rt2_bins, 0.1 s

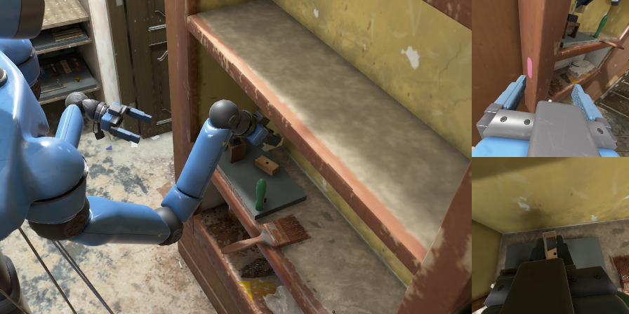R 679 -35 1309, 74 10 -67, 9 -99 -4, 25. L 417 326 1162, 72 -65 -24, -67 -75 0, 94. Base. Camera 54 -920 2235, 37 63 -68, 88 -47 4

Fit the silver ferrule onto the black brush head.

0 126 132 130 128 127 142 254 128 128 128 128 128 128 0 128 128 128
